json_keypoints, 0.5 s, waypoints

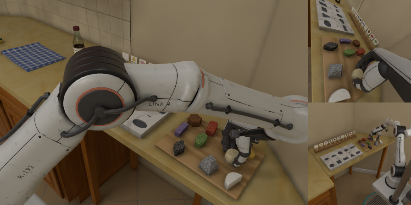R 631 -316 42, -1 0 -100, 76 65 0, 41, tips 21 34 177, 34 96 178, 9 97 178, -14 57 94, -31 56 85. Base. Camera 56 -392 604, 67 46 -58, 59 -81 4
{"arm": {"points": [631.9, -316.7, 162.1, 607.7, -336.1, 42.1, 654.5, -296.3, 42.0], "thumb": [21.2, 34.0, 176.6], "index": [33.8, 96.3, 178.0], "middle": [9.0, 97.2, 177.6], "ring": [-14.2, 57.2, 93.9], "little": [-30.5, 55.7, 84.9]}, "base": [0.0, 0.0, 0.000]}

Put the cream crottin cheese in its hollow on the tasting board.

{"arm": {"points": [629.0, -277.2, 199.6, 611.5, -290.9, 79.7, 645.0, -262.2, 79.6], "thumb": [22.2, 42.8, 174.6], "index": [32.8, 93.2, 177.5], "middle": [8.6, 93.9, 176.7], "ring": [-14.1, 57.1, 86.0], "little": [-29.1, 56.9, 78.3]}, "base": [-0.1, 0.1, 0.000]}
